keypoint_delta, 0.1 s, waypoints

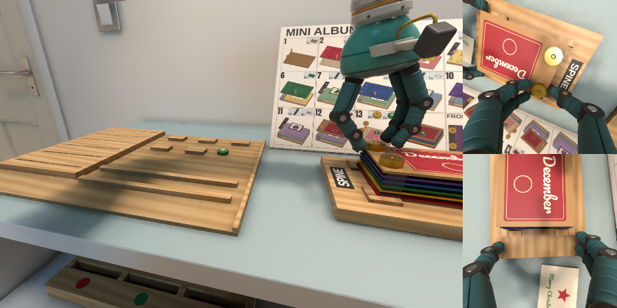R 354 123 222, -36 93 13, 26 -3 97, 115, tips 0 -67 145, 12 65 147, -12 65 147. L 207 85 290, 22 98 0, -98 22 -1, 30, tips 0 24 145, 12 -22 147, -12 -23 147. Base. Head 30 21. Camera 1019, 0 36 93, 100 0 0

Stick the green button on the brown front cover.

R500504498502502507500500498t500501501i500502500m500500500 L500502499496502500505500510t500500500i500500500m500500500 B500500500 E500500
